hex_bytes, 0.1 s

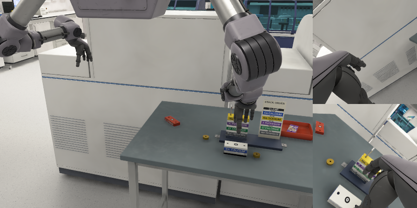R 324 501 991, 0 100 0, 23 0 97, 79, tips 14 0 124, 25 93 125, 5 94 125, -15 93 122, -38 92 108. L -372 339 1390, 0 100 0, -27 0 -96, 96, tips 15 12 123, 26 -105 124, 5 -106 125, -16 -106 122, -40 -102 103. Base. Camera 628, 0 38 92, 100 1 0

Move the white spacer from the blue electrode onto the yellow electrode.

8007E78C17FF80080E2EC800800800800800800800800800800800800800800800800800800800800800000800800800800800800800800800800800800800800800800800800
